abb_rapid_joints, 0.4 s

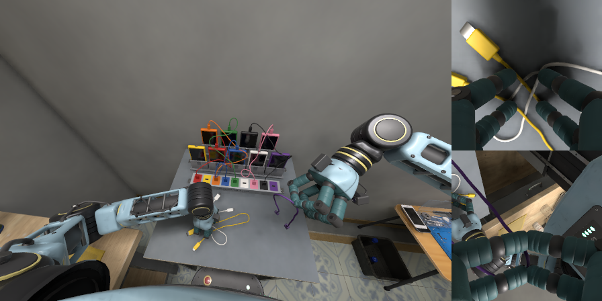R joints 72 71 -69 126 143 -85 -120, 259 -123 302, -57 61 -55, -76 -16 63, 0, tips 19 -4 106, 19 5 107, -19 6 109, -19 -5 108. L joints 29 39 -68 126 42 -98 -117, 291 97 19, -1 0 -100, 98 -20 -1, 20, tips 19 18 131, 19 -18 131, -19 -18 131, -19 18 131. Torso joints 744. Base. Camera 131 9 622, 66 8 -75, 13 -99 0
T_ROB_R: MoveAbsJ [72.3,70.5,-68.7,126.1,143.4,-84.6,-119.6], vmax, fine, tool0;
T_ROB_R: g_MoveTo 0.0;
T_ROB_R: Set_thumb [18.6,-3.9,106.4];
T_ROB_R: Set_index [18.6,4.7,107.5];
T_ROB_R: Set_middle [-18.6,5.5,108.5];
T_ROB_R: Set_ring [-18.6,-5.2,108.3];
T_ROB_L: MoveAbsJ [29.4,38.6,-68.2,126.5,41.9,-98.4,-116.8], vmax, fine, tool0;
T_ROB_L: g_MoveTo 19.5;
T_ROB_L: Set_thumb [19.0,18.1,130.5];
T_ROB_L: Set_index [18.6,-17.6,130.8];
T_ROB_L: Set_middle [-18.6,-17.9,130.9];
T_ROB_L: Set_ring [-18.6,17.5,130.9];
Set_torso [744.0];
Set_base [0.0,0.0,0.0];

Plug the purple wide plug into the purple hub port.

T_ROB_R: MoveAbsJ [70.9,58.1,-73.8,126.0,143.3,-84.1,-112.9], vmax, fine, tool0;
T_ROB_R: Set_thumb [18.6,11.9,90.8];
T_ROB_R: Set_index [18.6,-17.9,78.9];
T_ROB_R: Set_middle [-18.6,-18.1,77.8];
T_ROB_R: Set_ring [-18.6,18.5,78.4];
T_ROB_L: MoveAbsJ [29.4,38.6,-68.3,126.6,41.7,-98.5,-116.7], vmax, fine, tool0;
T_ROB_L: g_MoveTo 19.4;
T_ROB_L: Set_thumb [18.5,17.6,130.9];
T_ROB_L: Set_index [18.6,-17.6,130.9];
T_ROB_L: Set_middle [-18.6,-19.8,132.1];
T_ROB_L: Set_ring [-18.6,17.4,131.0];
